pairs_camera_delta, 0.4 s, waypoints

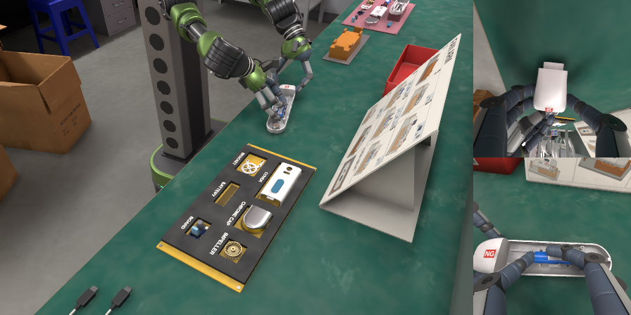R 126 -148 1028, 66 65 38, -19 63 -75, 36, tips 0 -33 144, 12 0 137, -12 41 147. L 157 -209 1095, -18 98 12, 95 20 -23, 40, tips 0 26 143, 12 -30 146, -12 -32 146. Base. Camera 603, 0 -75 -66

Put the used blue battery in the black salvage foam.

R: position x=-1 y=+0 z=-6 rotation rx=+0.4 ry=+0.0 rz=-0.1 grip=-13 thumb thumb_x=+0 thumb_y=+39 thumb_z=-16 index index_x=+0 index_y=+4 index_z=+1 middle middle_x=+0 middle_y=-44 middle_z=-14 | L: position x=+1 y=+6 z=+9 rotation rx=+0.9 ry=+0.1 rz=-0.2 grip=-15 thumb thumb_x=+0 thumb_y=-41 thumb_z=-23 index index_x=+0 index_y=+38 index_z=-16 middle middle_x=+0 middle_y=+40 middle_z=-16 | base forward=+0 left=+0 turn_left=+0.0
